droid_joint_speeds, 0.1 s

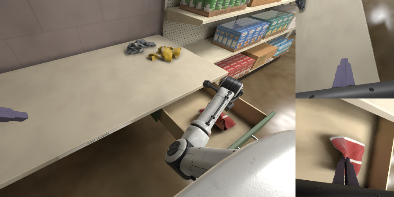R joints 35 -7 67 103 -31 -86 -77, 364 -587 768, 18 -34 -92, 2 -94 35, 4. L joints 61 38 -45 101 66 -85 -46, 574 137 989, 41 -37 -84, -90 -1 -43, 0. Torso joints 356. Base. Head -32 44. Camera 140 -44 1329, 61 -38 -70, -53 -85 0

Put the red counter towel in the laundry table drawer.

[-0.09, -0.18, 0.00, 0.03, 0.01, 0.15, 0.08, 0.96, 0.00, 0.00, 0.00, 0.00, 0.00, 0.00, 0.00, 1.00, 0.000, 0.000, 0.000, 0.00, 0.00, 0.00]
